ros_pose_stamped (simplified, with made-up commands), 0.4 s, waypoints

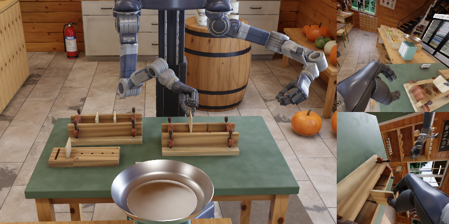R 463 62 142, 66 9 -74, -4 100 8, 0, tips 15 37 124, 16 54 126, 7 44 66, -10 42 59, -21 41 53. L 479 421 211, -1 -78 -62, -100 0 1, 31, tips 15 -24 125, 24 -69 125, 6 -70 125, -10 -40 66, -21 -40 59. Base. Camera 2015 -79 895, -90 3 -43, 3 100 0
right_pose: {position: {x: 0.4626, y: 0.0617, z: 0.1419}, orientation: {x: -0.005, y: 0.934, z: 0.047, w: 0.355}}
right_gripper: {position: 0.0000}
right_thumb: {thumb_x: 0.0151, thumb_y: 0.0369, thumb_z: 0.1242}
right_index: {index_x: 0.0163, index_y: 0.0537, index_z: 0.1260}
right_middle: {middle_x: 0.0066, middle_y: 0.0437, middle_z: 0.0663}
right_ring: {ring_x: -0.0098, ring_y: 0.0415, ring_z: 0.0589}
right_little: {little_x: -0.0214, little_y: 0.0406, little_z: 0.0533}
left_pose: {position: {x: 0.4786, y: 0.4207, z: 0.2114}, orientation: {x: 0.636, y: -0.637, z: 0.306, w: 0.311}}
left_gripper: {position: 0.0307}
left_thumb: {thumb_x: 0.0149, thumb_y: -0.0239, thumb_z: 0.1245}
left_index: {index_x: 0.0235, index_y: -0.0694, index_z: 0.1251}
left_middle: {middle_x: 0.0065, middle_y: -0.0699, middle_z: 0.1251}
left_ring: {ring_x: -0.0097, ring_y: -0.0399, ring_z: 0.0662}
left_little: {little_x: -0.0212, little_y: -0.0396, little_z: 0.0592}
base: {forward: 0.0000, left: 0.0000, turn_left: 0.000}

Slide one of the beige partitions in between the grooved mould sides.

right_pose: {position: {x: 0.4629, y: 0.0608, z: 0.1148}, orientation: {x: -0.006, y: 0.932, z: 0.046, w: 0.359}}
right_thumb: {thumb_x: 0.0160, thumb_y: 0.0439, thumb_z: 0.1225}
right_index: {index_x: 0.0172, index_y: 0.0465, index_z: 0.1233}
right_middle: {middle_x: 0.0066, middle_y: 0.0437, middle_z: 0.0662}
right_ring: {ring_x: -0.0100, ring_y: 0.0408, ring_z: 0.0595}
right_little: {little_x: -0.0211, little_y: 0.0406, little_z: 0.0533}
left_pose: {position: {x: 0.4785, y: 0.4207, z: 0.2114}, orientation: {x: 0.636, y: -0.637, z: 0.306, w: 0.311}}
left_gripper: {position: 0.0308}
left_thumb: {thumb_x: 0.0150, thumb_y: -0.0240, thumb_z: 0.1245}
left_index: {index_x: 0.0231, index_y: -0.0699, index_z: 0.1251}
left_middle: {middle_x: 0.0072, middle_y: -0.0705, middle_z: 0.1250}
left_ring: {ring_x: -0.0098, ring_y: -0.0399, ring_z: 0.0660}
left_little: {little_x: -0.0210, little_y: -0.0396, little_z: 0.0591}
base: {forward: -0.0003, left: -0.0002, turn_left: 0.000}
